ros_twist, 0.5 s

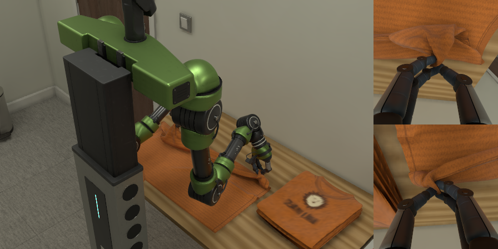R 502 -179 847, 14 2 -99, -2 100 2, 0, tips 0 -5 146, 12 6 147, -12 5 147. L 438 276 891, 11 -3 -99, -1 100 -4, 0, tips 0 3 146, 12 -7 147, -12 1 146. Base. Camera -701 -1036 2109, 55 60 -58, 74 -67 0

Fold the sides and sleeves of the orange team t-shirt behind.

right_twist: {linear: {x: 0.030, y: -0.004, z: 0.018}, angular: {x: 0.00, y: 0.00, z: 0.00}}
right_gripper: {position: 0.000}
right_thumb: {thumb_x: 0.000, thumb_y: 0.000, thumb_z: 0.000}
right_index: {index_x: 0.000, index_y: 0.000, index_z: 0.000}
right_middle: {middle_x: 0.000, middle_y: 0.000, middle_z: 0.000}
left_twist: {linear: {x: 0.059, y: 0.002, z: 0.046}, angular: {x: 0.01, y: -0.05, z: 0.00}}
left_gripper: {position: 0.000}
left_thumb: {thumb_x: 0.000, thumb_y: 0.000, thumb_z: 0.000}
left_index: {index_x: 0.000, index_y: 0.000, index_z: 0.000}
left_middle: {middle_x: 0.000, middle_y: 0.000, middle_z: 0.000}
cmd_vel: {linear: {x: 0.000, y: 0.000}, angular: {z: 0.000}}
